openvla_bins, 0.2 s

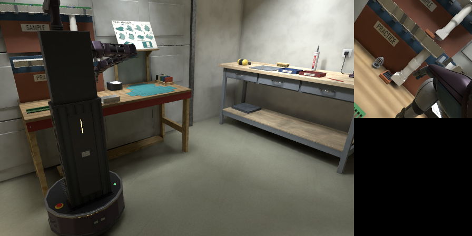R -682 -328 1897, -28 75 60, -62 -62 48, 81, tips 13 -10 103, 20 89 104, 5 89 105, -8 34 55, -18 33 50. Base. Camera 1301, 1 -93 -36

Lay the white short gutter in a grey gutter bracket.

152 151 119 122 136 126 255 128 128 128 128 128 128 128 128 128 128 128 128 128 128 128 128 128 128
